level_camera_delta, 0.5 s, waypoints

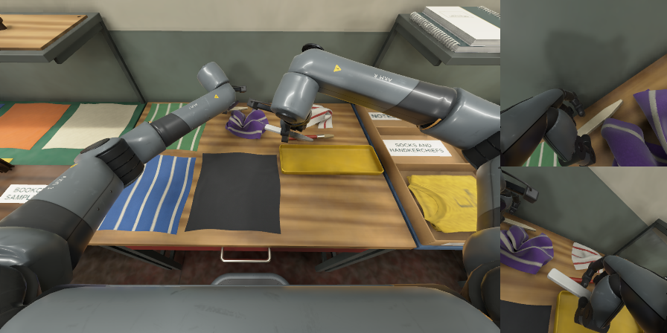R 117 417 411, 0 100 1, 47 -1 88, 7, tips 17 29 107, 25 60 109, 6 45 65, -13 42 58. L -100 495 647, 0 100 6, 6 6 -100, 19, tips 18 -22 107, 26 -71 109, 6 -44 75, -13 -40 66. Base. Head 0 55. Camera 1303, 0 82 57, 100 0 0

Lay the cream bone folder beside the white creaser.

R386532441499458500493t501504499i500497498m500500500r500500500 L500506504500500500501t500500500i500500501m500500500r500500501 B500500500
